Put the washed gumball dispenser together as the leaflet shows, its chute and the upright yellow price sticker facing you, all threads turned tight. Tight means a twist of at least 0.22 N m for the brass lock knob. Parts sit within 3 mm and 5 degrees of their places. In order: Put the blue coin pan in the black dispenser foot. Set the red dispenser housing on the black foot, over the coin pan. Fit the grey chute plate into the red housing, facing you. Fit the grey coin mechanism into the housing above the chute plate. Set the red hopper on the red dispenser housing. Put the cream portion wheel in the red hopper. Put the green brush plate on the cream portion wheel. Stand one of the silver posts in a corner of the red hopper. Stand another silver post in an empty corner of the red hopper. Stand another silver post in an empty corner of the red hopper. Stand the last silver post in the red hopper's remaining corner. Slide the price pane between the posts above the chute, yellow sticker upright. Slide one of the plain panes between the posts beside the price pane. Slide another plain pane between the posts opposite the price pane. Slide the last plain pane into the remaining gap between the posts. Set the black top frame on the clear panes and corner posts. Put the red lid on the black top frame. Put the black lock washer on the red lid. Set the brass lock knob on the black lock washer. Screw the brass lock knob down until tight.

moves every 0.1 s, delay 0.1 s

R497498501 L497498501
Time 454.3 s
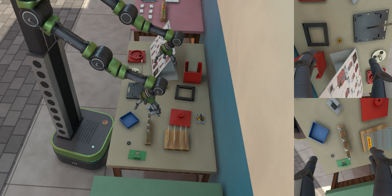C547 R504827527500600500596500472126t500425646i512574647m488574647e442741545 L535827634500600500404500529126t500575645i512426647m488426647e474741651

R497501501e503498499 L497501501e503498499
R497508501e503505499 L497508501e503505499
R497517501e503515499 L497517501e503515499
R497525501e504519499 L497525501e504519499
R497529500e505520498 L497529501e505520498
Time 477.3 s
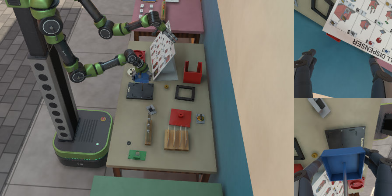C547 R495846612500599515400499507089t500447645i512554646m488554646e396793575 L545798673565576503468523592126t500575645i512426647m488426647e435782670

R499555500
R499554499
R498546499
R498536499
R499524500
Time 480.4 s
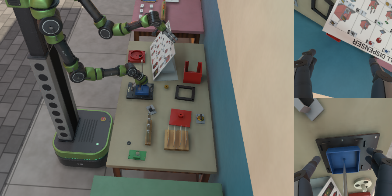C547 R495867609501599515400500507114t500434645i512565646m488564646e397793574 L545798673565576503468523592126t500575645i512426647m488426647e435782670

hold
hold
hold
Lt500502499i500498499m500498499
Lt500509496i500491496m500491496
Lt500519489i500481489m500481489
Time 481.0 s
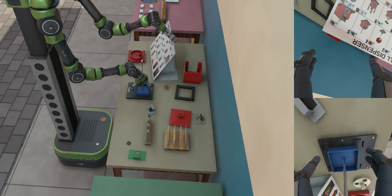C547 R495865608501599515400499507113t500434645i512564646m488564646e396793574 L545798673565576503468523592126t500576645i512425646m488425646e435782670

Lt500523484i500476485m500476485
Lt500519485i500480486m500480486
hold
hold
hold
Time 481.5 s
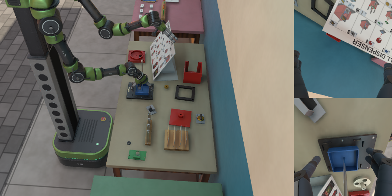C547 R495865608501599515400499507113t500434645i512564646m488564646e396793574 L545798673565576503468523592126t500602628i512399630m488399630e435782670

hold
R498490496502501501500 L496496495500506502500t500491506i500509505m500509505
R497481492504502502500 L494493489500512505500t500487509i500513508m500513508
R494467487507503504500 L493491480500520508500t500487509i500512507m500512507
R492455482509504505500 L493491471500526510500t500498501i500501500m500501500
R490444478511505506500 L493493464501532511500t500487507i500511506m500511506
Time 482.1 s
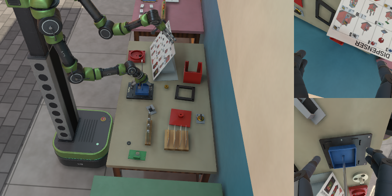C547 R494859606499598520400497509113t500434645i512564646m488564646e395793573 L544797669561579495479522595126t500589636i512410636m488410636e435782670

R488437475513506507500 L494496459501536511500t500497502i500503502m500503502
R487433474515506508500 L494499457502538511500t500487507i500511506m500511506
R486432473516506509500t500501500 L494502456502539510500t500503498i500499500m500499500
R486431473516507509500 L494505455503540508500t500494503i500505503m500505503
R486430474516507509500 L494508454503539507500t500506497i500497499m500497499
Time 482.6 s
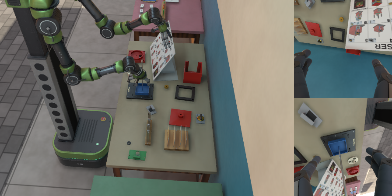C547 R489834596492592538402485516113t500435645i512564646m488564646e391794570 L542796652539588472524520595126t500582640i512416640m488416640e438780668

R486430474516507509500 L494510456503536505500t500505498
R486431475516506509500 L494511458503532504500
R487436477515505508500 L494510464503527502500
R489442480513505507500 L494509470503521502500
R491452484510504506500 L495507478502515501500
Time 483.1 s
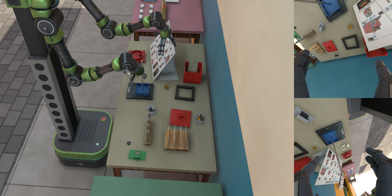C547 R484808587487581558406471520112t500435645i512564646m488564646e396793567 L539800636518591463562518576126t500587638i512415640m488415640e440778665

R493461488507503505500 L496505484501510500500
R495473492505502504500 L497503491500506500500
R497481496
R498489498502501502500
R498493500502500501500
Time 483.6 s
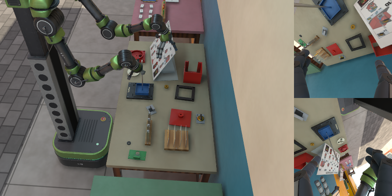C547 R482795583485575565409464521112t500435645i512564646m488564646e402792564 L538802630513592463571518568126t500587638i512415640m488415640e440778663

L499500500
hold
hold
hold
hold
B504504500
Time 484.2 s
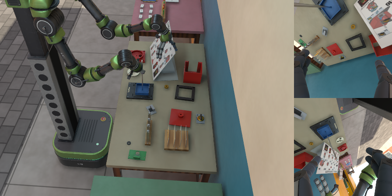C547 R482794583485573566409463520112t500435645i512564646m488564646e402792564 L538803630513592462571518568126t500587638i512415640m488415640e440778663

B511512500
B518521500
B525528500
B532535500
R501500503 B537541500
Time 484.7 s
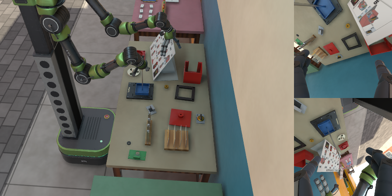C547 R491794591485573566409463520112t500435645i512564646m488564646e410792571 L547802638513592463571518568126t500587638i512415640m488415640e448777670

B541546501
B544549501
B545550500
B545550500
B544549500
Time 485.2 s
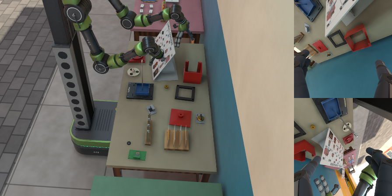C547 R516794615484573566409463520112t500435645i512564646m488564646e434792593 L572803662513592462571518568126t500587638i512415640m488415640e472778692

B542547500
B538542500
B533536501
B527530501
B520523500
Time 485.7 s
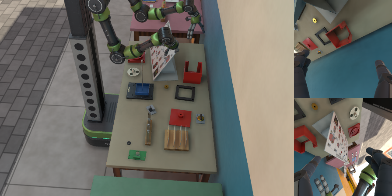C547 R539794637484574566409463520112t500435645i512564646m488564646e457792615 L595803684513592462571518568126t500587638i512415640m488415640e495778714

B513514500
hold
hold
hold
L497506494501504500500 B500500500
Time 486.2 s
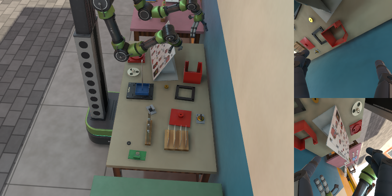C547 R543794641484574566409463520112t500435645i512564646m488564646e463792621 L599803688513592462571518568126t500587638i512415640m488415640e501778720

L498516490501510500500
L497529483502518500500
L494539477503526499500
L491547472504532498500
L489553469504537496500
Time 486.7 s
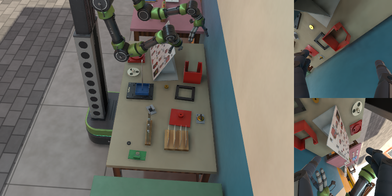C547 R544794641484574566409463520112t500435645i512564646m488564646e464792621 L598812682505593463583517553126t500587638i512414640m488415640e500778719

L489558467504539494500
L490561468504539492500
L492559471503534491500
L493554475502529491500
L493545480501522492500
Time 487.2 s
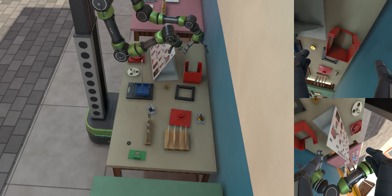C547 R543794641484573566409463520112t500435645i512564646m488564646e464792621 L594835670495595469599508507126t500587638i512414640m488414640e498779717

L494536485501516494500
L496525490500510495500
L497516494500506496500
L498509498500504497500
L498505499
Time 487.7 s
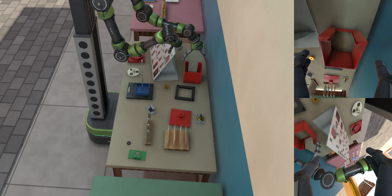C547 R543794641484573566409463520112t500435645i512564646m488564646e464792621 L592847665496596471599500488126t500587638i512414640m488414640e498778716

L499502500
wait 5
L499499501
L500499502
hold
hold
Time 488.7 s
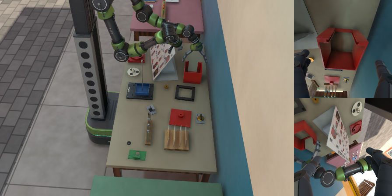C547 R543794641484573566409463520112t500435645i512564646m488564646e464792621 L592848664497596471599499486126t500587638i512414640m488414640e498779716

hold
hold
L497504499
L495510498500500501500
L495518498
L496522499
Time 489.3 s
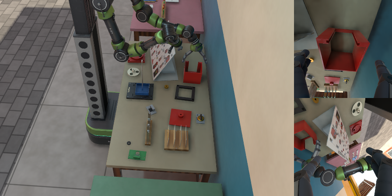C547 R543794641484573566409463520112t500435645i512564646m488564646e464792621 L592850664496596471599500486126t500587638i512414640m488414640e498778716

L497521500
L498515500
hold
hold
L499500501
